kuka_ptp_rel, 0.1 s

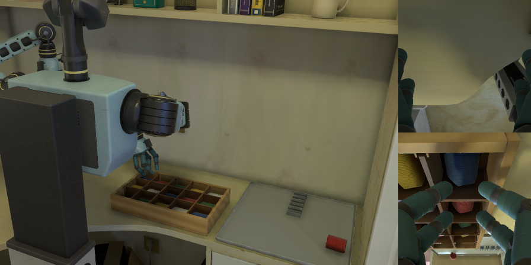R joints 72 -10 -102 57 71 -97 72, 444 12 89, 0 -42 -91, 100 0 0, 25, tips 19 -20 132, 19 22 131, -19 21 131, -19 -21 131. L joints 131 91 -99 130 -69 114 -46, 311 342 394, 0 0 -100, 0 -100 0, 112, tips 19 66 131, 19 -66 131, -19 -66 131, -19 66 131. Torso joints 762. Base. Camera -772 -703 808, 86 36 -37, 40 -92 3

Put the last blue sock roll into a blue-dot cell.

R: PTP_REL {A1 0.29, A2 2.91, A3 1.16, A4 3.77, A5 0.28, A6 1.99, A7 0.64}
R: GRIP(14.3)
R: SET_index({index_x 0.0, index_y 1.8, index_z 0.1})
R: SET_middle({middle_x 0.0, middle_y 1.5, middle_z 0.1})
R: SET_ring({ring_x 0.0, ring_y -1.5, ring_z 0.1})
L: PTP_REL {A1 0.00, A2 -0.09, A3 0.00, A4 0.00, A5 0.04, A6 -0.02, A7 0.08}
